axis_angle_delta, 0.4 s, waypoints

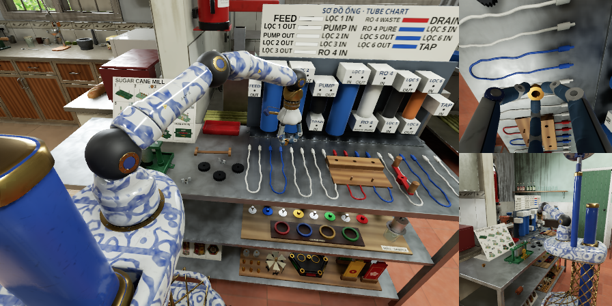R 508 -438 118, 0 -1 -100, 77 -64 0, 22, tips 0 -18 146, 16 10 147, -18 10 146. Base. Camera -322 -294 649, 80 9 -59, 11 -99 0

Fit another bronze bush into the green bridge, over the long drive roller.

position: -0.1 -0.1 0.0; gripper: 0.8; thumb: 0.0 0.8 -0.3; index: -0.9 -0.6 -0.4; middle: 0.9 -0.5 -0.4
base: -0.3 8.0 -0.1
